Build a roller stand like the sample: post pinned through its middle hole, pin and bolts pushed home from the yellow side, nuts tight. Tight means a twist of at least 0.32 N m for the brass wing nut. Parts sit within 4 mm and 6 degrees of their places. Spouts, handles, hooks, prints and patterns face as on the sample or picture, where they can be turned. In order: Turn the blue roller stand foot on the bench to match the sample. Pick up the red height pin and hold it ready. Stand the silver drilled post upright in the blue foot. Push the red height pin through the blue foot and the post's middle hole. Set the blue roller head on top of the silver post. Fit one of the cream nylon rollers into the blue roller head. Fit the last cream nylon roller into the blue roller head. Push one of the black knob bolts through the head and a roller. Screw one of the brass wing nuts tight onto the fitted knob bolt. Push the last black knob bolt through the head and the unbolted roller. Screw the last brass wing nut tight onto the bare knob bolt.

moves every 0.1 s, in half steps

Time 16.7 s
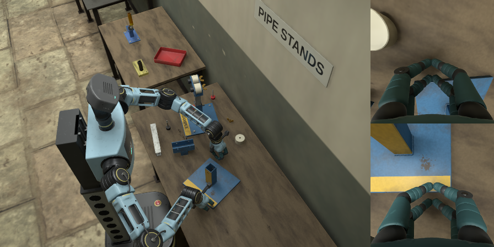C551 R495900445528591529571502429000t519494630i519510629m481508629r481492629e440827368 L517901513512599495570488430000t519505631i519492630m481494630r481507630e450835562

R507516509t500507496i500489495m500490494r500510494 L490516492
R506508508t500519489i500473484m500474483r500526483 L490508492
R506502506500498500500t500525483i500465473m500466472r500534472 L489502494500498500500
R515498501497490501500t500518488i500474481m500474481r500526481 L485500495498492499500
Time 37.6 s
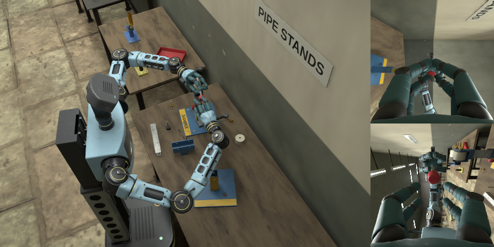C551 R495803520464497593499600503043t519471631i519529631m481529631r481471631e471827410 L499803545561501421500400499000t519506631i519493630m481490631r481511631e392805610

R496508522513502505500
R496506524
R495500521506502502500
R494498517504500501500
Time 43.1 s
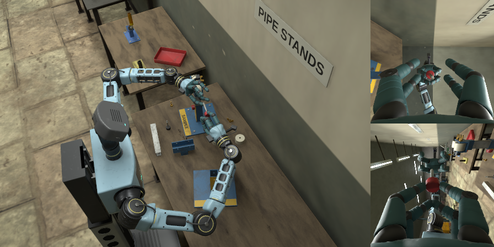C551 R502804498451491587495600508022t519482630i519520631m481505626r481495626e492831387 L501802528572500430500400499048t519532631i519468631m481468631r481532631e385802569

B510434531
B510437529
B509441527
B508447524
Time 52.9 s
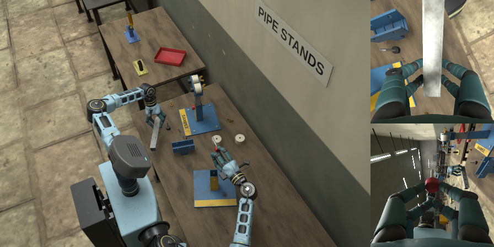C551 R510819460447493584496600506022t518481631i519519631m481505626r481495626e515839343 L435875554513595473402517514026t519521630i519479631m481479631r481521631e373804518

R489560445496510499500 L587406420487572459500e516504508
R489560445496510499500 L589412417487572457500
R489562445496510499500 L591416415488572456500
R491562448499510497500 L591418411487572453500
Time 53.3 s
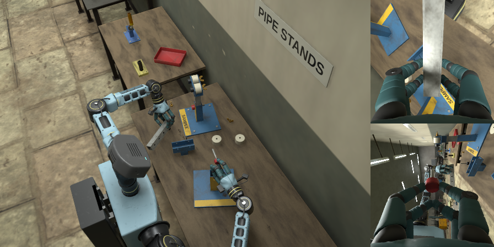C551 R509830452452495588496600504022t518481631i519519631m481505626r481495626e510842331 L450861540521589460423540550026t519521630i519479631m481479631r481521631e375805519

R491562448499510497500 L589420408487572451500
R491562448496510499500 L589422404487572451500
R490562450496510499500 L588424401486570449500
R490564450496510499500 L584424400488570445500
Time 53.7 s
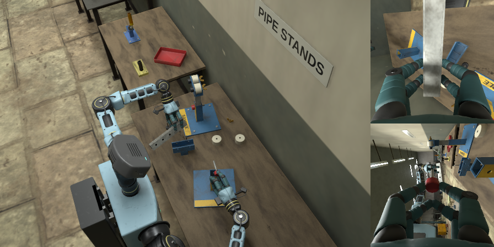C551 R507841443458497591497600502022t518481631i519519631m481505626r481495626e503845321 L466848524525580445464560571026t518521630i519480631m481479631r481521631e382804523

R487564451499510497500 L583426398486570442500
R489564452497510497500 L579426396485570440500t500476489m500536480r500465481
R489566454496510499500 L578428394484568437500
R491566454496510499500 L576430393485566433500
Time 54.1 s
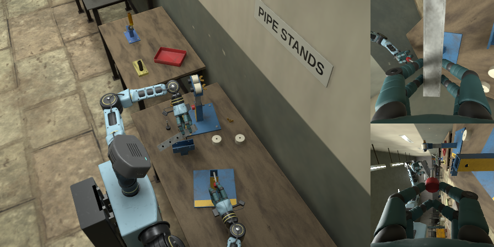C551 R506852436464499593499600501022t518481631i519519631m481505626r481495626e496846314 L480835507525566429517569571026t518521630i519480631m481479631r481521631e392803526

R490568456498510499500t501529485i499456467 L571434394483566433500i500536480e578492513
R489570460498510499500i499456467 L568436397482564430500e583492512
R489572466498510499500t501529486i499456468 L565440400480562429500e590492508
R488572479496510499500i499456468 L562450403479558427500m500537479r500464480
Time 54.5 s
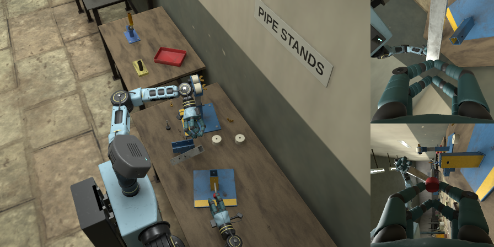C551 R505864429470500595499600500022t519481631i519519630m481505626r481495626e489847309 L491824489518550415567556548000t518508625i519498624m481495625r481506625e405802528

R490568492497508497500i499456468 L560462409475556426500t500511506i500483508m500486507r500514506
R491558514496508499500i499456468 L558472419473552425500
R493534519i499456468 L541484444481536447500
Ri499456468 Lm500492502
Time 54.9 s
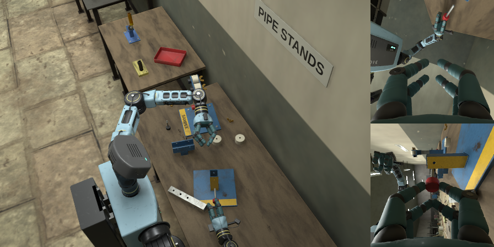C551 R503875430475502597499600498022t519481631i519519630m481505626r481495626e485851310 L501819475507533406595527517018t518518631i519484631m481484631r481517630e420804528

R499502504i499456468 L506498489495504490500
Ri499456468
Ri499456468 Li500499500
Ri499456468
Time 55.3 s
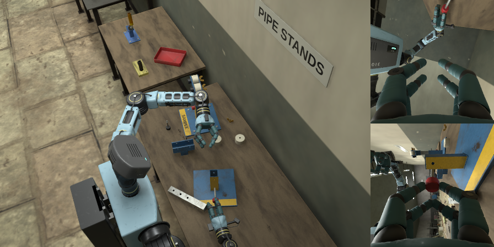C551 R503875430475502597500600498022t519481631i519519630m481505626r481495626e485851311 L501818474507530405596523514022t518519631i519481631m481481631r481519631e421804527

Ri499456468 L496500505502500501500t500508500i500491500m500492500r500508500
L486500521506498502500t500513500i500487500m500487500r500513500
L471502547511496504500
L451508578519492507500
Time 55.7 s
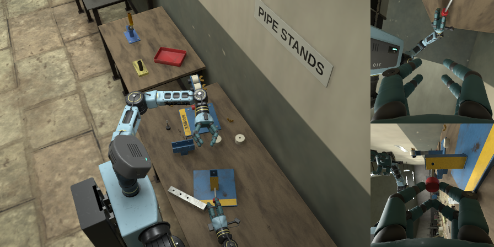C551 R503875430475502597499600498022t519481631i519519630m481505626r481495626e485851311 L500819478507533406596523516043t518530631i519471632m481471631r481529631e419804528

L435518600526488511500
L421536604533484514500
L412556588536482517500
L410582557542478519500
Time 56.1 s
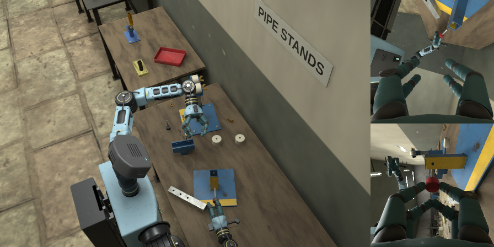C551 R503875430475502597499600498022t519481631i519519630m481505626r481495626e485851311 L488825495513549414592526528048t518532631i519468631m481468631r481532631e406803528

L417600520545476522500
L431612478547476523500
L448614442549476524500
L467612414549474524500
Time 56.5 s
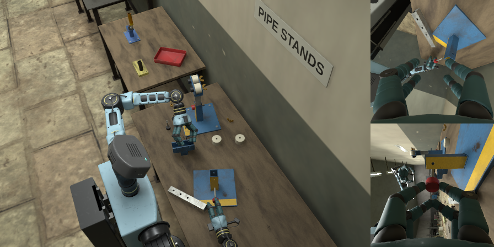C551 R503875430475502597500600498022t519481631i519519630m481505626r481495626e486851311 L476844495516572432583528549048t518532631i519468631m481468631r481532631e391804526

L481606396550474522500
L496596384550474520500
L507588377548476519500e594510522
L519582373547476518500e645510521
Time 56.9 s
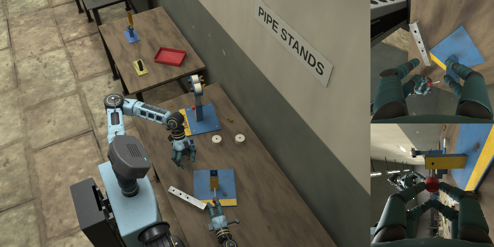C551 R503875430475502597500600498022t519481631i519519630m481505626r481495626e486851311 L474862477513590459571521568048t518532631i519468631m481468631r481532631e396805527

L529576370545476516500e693514504
L536572366544478513500
L539568370541482510500
L540566385533486507500
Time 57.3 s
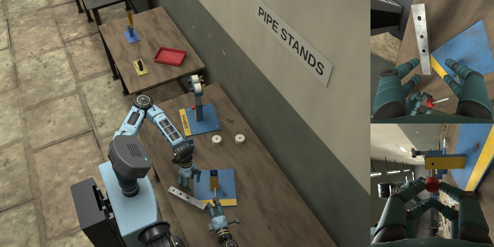C551 R503875430475502597499600498022t519481631i519519630m481505626r481495626e486851311 L480875455508599485560508580048t518532631i519468631m481468631r481532631e432809525

L534564410526488505500
L521556446
L509544474
hold
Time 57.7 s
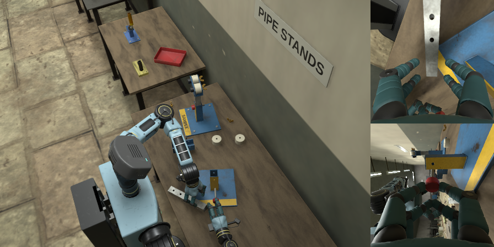C551 R503875430475502597499600498022t519481631i519519630m481505626r481495626e486851311 L484885443506600496556500583048t518532631i519468631m481468631r481532631e451814514

L500510500500500500500
hold
hold
hold
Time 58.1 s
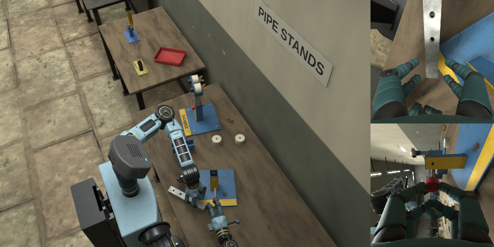C551 R503875430475502597499600498022t519481631i519519630m481505626r481495626e486851311 L484887443505600496556500583048t518532631i519468631m481468631r481532631e451815513

hold
hold
L497502501
L497502503
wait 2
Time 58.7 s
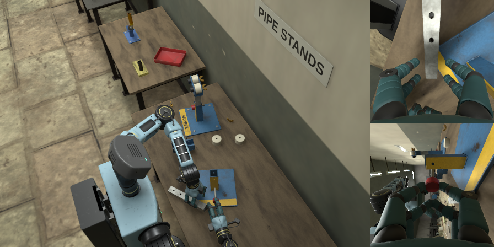C551 R503875430475502597499600498022t519481631i519519630m481505626r481495626e486851311 L484887444505600496556500583048t518532631i519468631m481468631r481532631e451815514

hold
L498502499
L498508499
L499518497
L499534497
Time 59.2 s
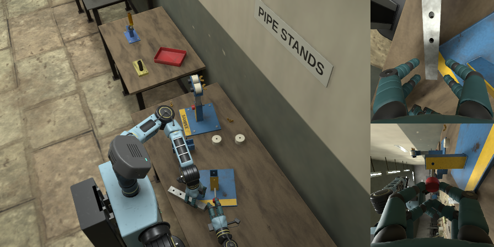C551 R503875430475502597499600498022t519481631i519519630m481505626r481495626e486851311 L484888443505600496556500583048t518532631i519468631m481468631r481532631e451816513

L499546496
L501548496
L501542498
L500530500e505510493
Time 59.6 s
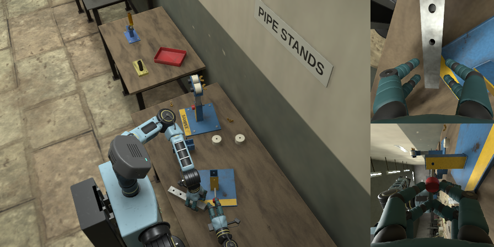C551 R503875430475502597499600498022t519481631i519519630m481505626r481495626e486851311 L485896443505600496556500583048t518532631i519468631m481468631r481532631e452820512

L498518499
L498510499
hold
hold
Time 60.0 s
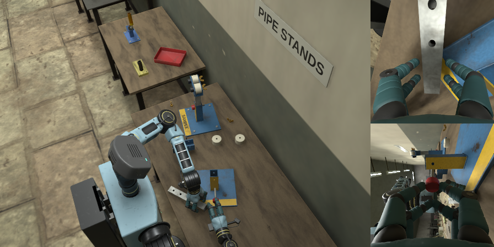C551 R503875430475502597499600498022t519481631i519519630m481505626r481495626e486851311 L485899443505600496556500583048t518532631i519468631m481468631r481532631e452821511

hold
Lt500494500i500506500m500506500r500494500
Lt500488500i500513500m500512500r500488500
Lt500488500m500512500r500488500
Lt500496499i500508498m500507499r500493499
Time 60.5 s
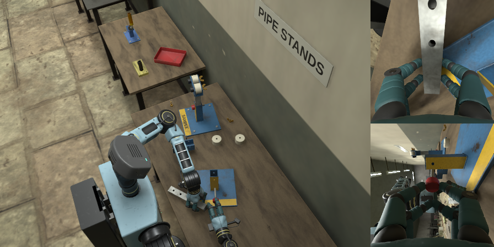C551 R503875430475502597499600498022t519481631i519519630m481505626r481495626e486851311 L485899443505600496556500583030t518523631i519477632m481477631r481523631e452821511

Lt500487495i500521492m500520493r500480493
Lt500477489i500535481m500534483r500467483
Lt500475489i500538479m500537480r500463480
Lt500476489
Li500538478m500537479r500464480
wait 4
L498496499
hold
hold
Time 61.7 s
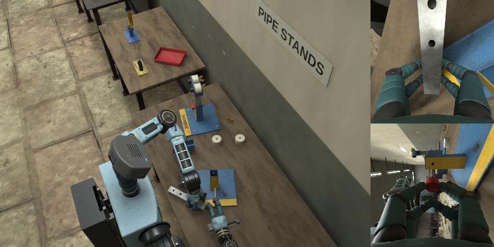C551 R503875430475502597499600498022t519481631i519519630m481505626r481495626e486851311 L485899443505600496556500583026t518520630i519479631m481479630r481521630e452821511

R498494499 L498486499t500473487i500541475m500540476r500461476
R498488499 L498472499i500542474m500541475r500460475
R497480501 L499440502496502501500i500542473
R496474501 L501410504489506500500
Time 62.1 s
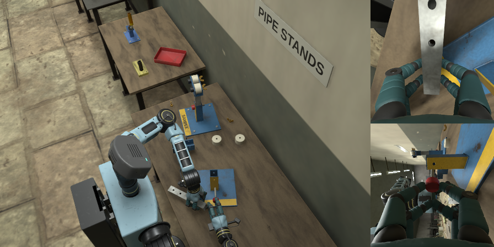C551 R504874430475502597499600497022t519481631i519519630m481505626r481495626e486851310 L485895443506600495556501583025t518520630i519479631m481479630r481520630e451819512

R497470501 L503380510477518500500
R497468501 L507368517463528498500
R499472504 L513368524453534496500e416456551
R497480508 L517374529447538494500e412466545
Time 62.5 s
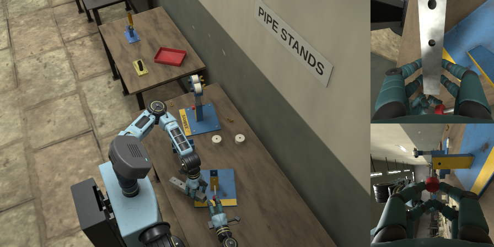C551 R503869430475502597500600497022t519481631i519519630m481505626r481495626e487849309 L486875445505597476567515573025t518520630i519479631m481479630r481520630e441811521

R497496508 L523382531444538491500e420482534
R497512508 L525388532443538486500e429490526
R498522506 L527396533442536484500
R498528506 L526400535443534480500
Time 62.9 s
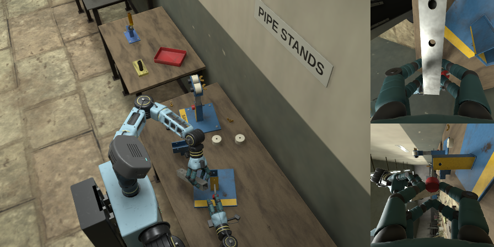C551 R503870432475502597500600498022t519481631i519519630m481505626r481495626e487850310 L490855449503583444582530548025t518521630i519479631m481479630r481520630e428809526

R499530504 L526402535442532478500
R497530503 L528404535441530475500
R497526503 L527404537442528473500
R498520506 L529404538442524471500
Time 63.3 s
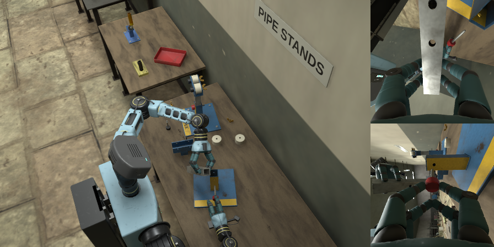C551 R503874433475502597499600498022t519481631i519519630m481505626r481495626e486853312 L494841454500562422592531524025t518521630i519479631m481479630r481520630e424811527

R499512510 L531404538443520469500
R499506515 L533406539441518469500
R498502516 L537416545442516467500
R498500516 L540432548442512467500
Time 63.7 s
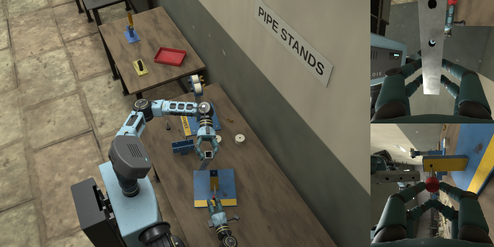C551 R503877435475502597499600498022t519481631i519519630m481505626r481495626e486854315 L501822462497527404599516502025t518520630i519479631m481479630r481520630e427816525

R498498516 L536474542450508472500
R498498516 L529516533461506478500
R497498514 L515540518475502487500
R499498510 L506540506
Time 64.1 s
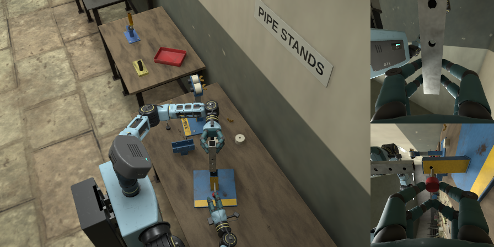C551 R503877438475502597499600498022t519481631i519519630m481505626r481495626e487855317 L507821469495502400600501495025t518520630i519479631m481479630r481520630e433822522

L499526497497500497500
hold
hold
L499498497
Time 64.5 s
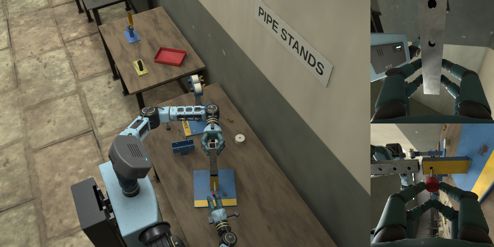C551 R503877439475502597499600498022t519481631i519519630m481505626r481495626e488856318 L507824469495501400600499495025t518520630i519479631m481479630r481520630e433824521

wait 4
R496498499 Lm500541474
hold
hold
hold
L497502497
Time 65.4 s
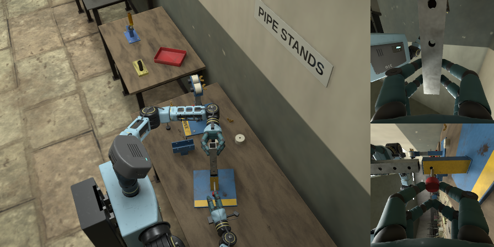C551 R503876439475502597499600498022t519481631i519519630m481505626r481495626e488856318 L507825469495501400600499495025t518520630i519479631m481479630r481520630e433824521

L497506497499500502500
L497512497499498502500
L499514497
L498516499
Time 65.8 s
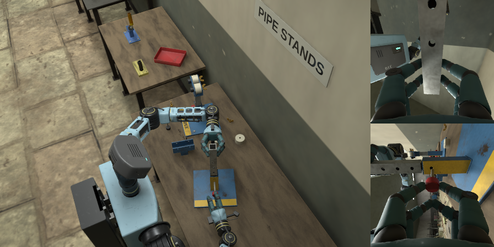C551 R503876439475502597499600498022t519481631i519519630m481505626r481495626e488856318 L507827469496501400600500496025t518520630i519479631m481479630r481520630e432825521

L498514499
L497512497
L497508497
hold
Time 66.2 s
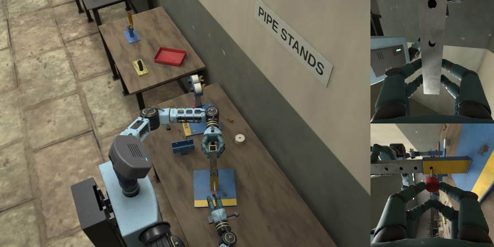C551 R503876439475502597499600498022t519481631i519519630m481505626r481495626e488856318 L507830469496501400600500496025t518520630i519479631m481479630r481520630e432826521

hold
hold
L499508497e505498498
L499522497e506502496
L497542497e505510493
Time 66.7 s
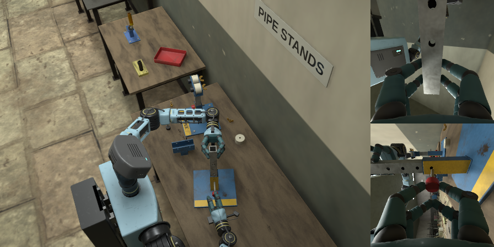C551 R503876439475502597499600498022t519481631i519519630m481505626r481495626e487855318 L507831469496501400600500496025t518520630i519479631m481479630r481520630e433826521

R498500499 L496560499e508520490
L496570499e509524486
Ri501456468 L496576499e512526485
Ri501456468 L497570497
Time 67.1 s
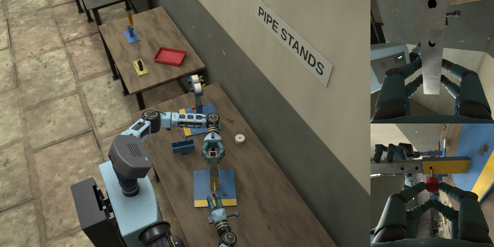C551 R503877439475502597499600498022t519481631i519519630m481505626r481495626e487855318 L507843469496500400600500496025t518520630i519479631m481479630r481520630e434829519

Ri501456468 L497560497
Ri501456468 L497540497
Ri501456468 L496524499
Ri501456468
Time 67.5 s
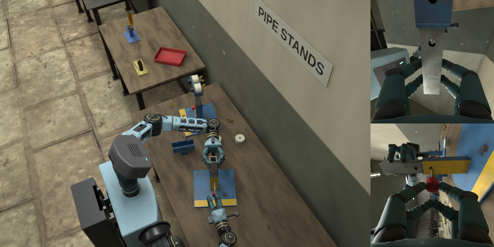C551 R503877439475502597499600498022t519481631i519519630m481505626r481495626e487856318 L507852469496500400600500496025t518520630i519479631m481479630r481520630e435833517

Ri501456468 L499502497
Ri501456468
Ri501456468
Ri501456468
Ri502456468
R498498499i502456468
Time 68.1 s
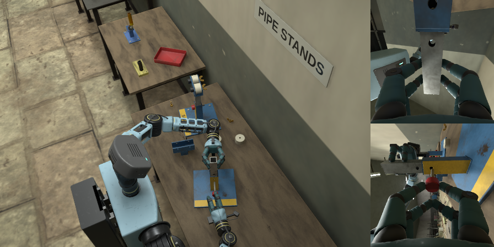C551 R503877439475502597499600498022t519481631i519519630m481505626r481495626e487856318 L507852469496501400600500496025t518520630i519479631m481479630r481520630e435833517

R497498503i502456468
R498500506503498499500i502456468
R499502510504498499500i502456468
R499502510506498500500i502456468
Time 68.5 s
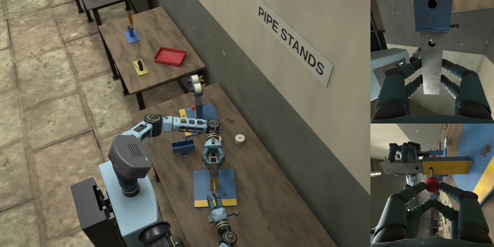C551 R503877441474501597500600499022t519481631i519519630m481505626r481495626e487856319 L507852469496501400600500496025t518520630i519479631m481479630r481520630e435833517

R499500510504500499500i502456468
Ri502456468
R497498503i502456468
R497498501i502456468
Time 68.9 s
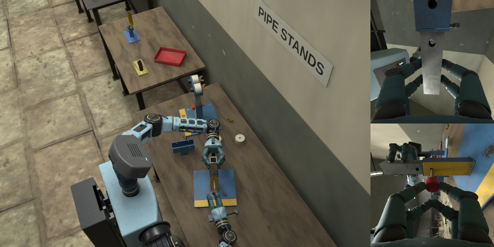C551 R503877442474499597500600501022t519481631i519519630m481505626r481495626e487858321 L507852469496501400600500496025t518520630i519479631m481479630r481520630e435833517

Rt499529485i502456468
Ri502456468
Ri502456468
Ri502456468
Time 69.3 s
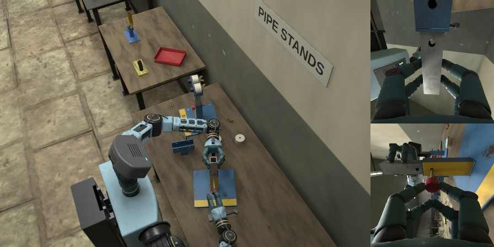C551 R503877442474499597500600500022t518481631i519519630m481505626r481495626e487858321 L507852469496501400600500496025t518520630i519479631m481479630r481520630e435833517

Ri502456468 Lt500474488m500541473r500460475
Ri502456468
R498498499500502500500i502456468
Ri502456468
Ri501456468
R499498497500502500500i501456468
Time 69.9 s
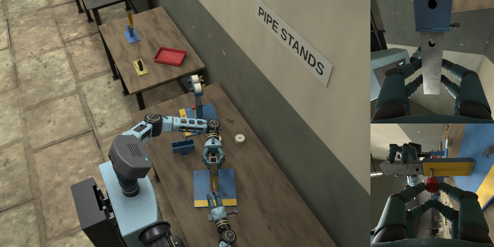C551 R503877442475500597500600500022t518481631i519519630m481505626r481495626e487858321 L507852469496501400600500496025t518520630i519479631m481479630r481521630e435833517

Ri501456468
hold
R498500499
hold
hold
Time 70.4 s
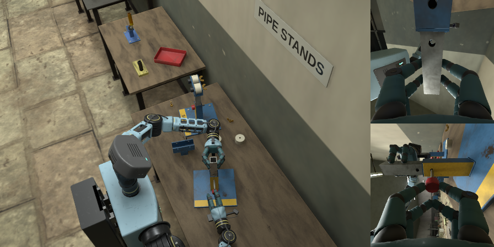C551 R503877442476500597500600500022t518481631i519519630m481505626r481495626e487858321 L507852469496501400600500496025t518520630i519479631m481479630r481521630e435833517

R497498501 L499494497
R499498504
R499498508
R497498514
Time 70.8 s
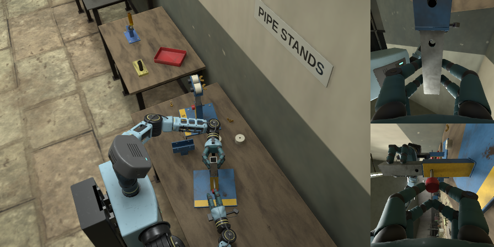C551 R504877443476500597500600500021t518482631i519519630m481505626r481495626e487858322 L507852469496501400600500496025t518520630i519479631m481479630r481521630e435833517

R497498520 L498498495
R496500524 L498498495
R499500521 L498498493
R499498515
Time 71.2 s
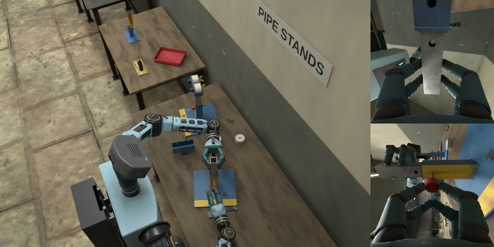C551 R503877446476499597500600501021t518482631i519519630m481505626r481495626e487859324 L507852468496501400600500496025t518521630i519479630m481479630r481521630e435833517

hold
hold
hold
R495498507498500499500 L496496492
R496498511498502499500
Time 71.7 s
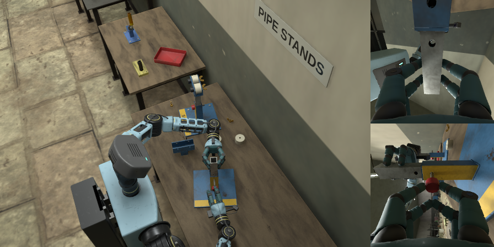C551 R503877447476500597500600500021t518482631i519519630m481505626r481495626e488859325 L507852468496501400600500496025t518521630i519479630m481479630r481521630e435833517

R495498520
R497498527
R498498531
R498498535
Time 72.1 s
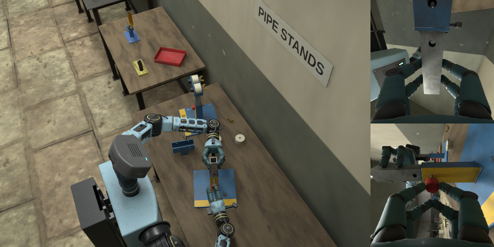C551 R503877451477500597500600500021t518482631i519519630m481505626r481495626e489860327 L507852468496501400600500496025t518521630i519479630m481479630r481521630e435833517

R496498535
R497498533
R497498527
R497498520
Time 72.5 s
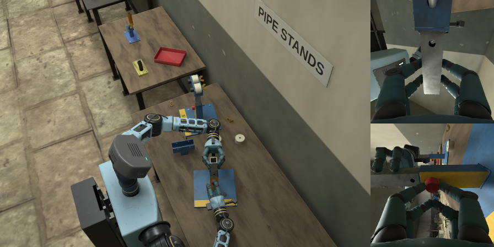C551 R503877456477500597500600500021t518481631i519519630m481505626r481495626e490861332 L507852468496501400600500496025t518521630i519479630m481479630r481521630e435833517

R498498512
hold
hold
R497498503 L498496495
R498498499 L499496497
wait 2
